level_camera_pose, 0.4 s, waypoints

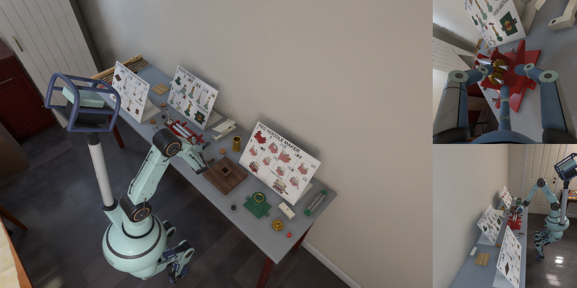R -160 1297 1125, -21 29 94, 14 96 -26, 44, tips 0 -31 147, 25 14 146, -27 16 147. Base. Camera 1396, -1 76 65, 100 2 0
R460824531479529594514596474044t500500500i500500500m500500500 B500500500

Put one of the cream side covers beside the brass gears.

R465824525481528594514596474046i502501500m500500499
